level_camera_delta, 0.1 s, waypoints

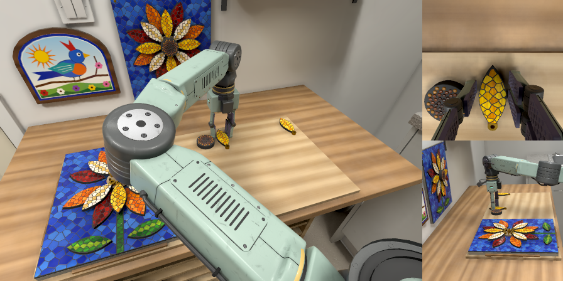R 35 453 581, 0 100 1, 96 0 30, 40. Base. Camera 485, 0 65 76, 100 -1 0

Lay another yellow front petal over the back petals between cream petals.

R500500500500500500489 B499500500
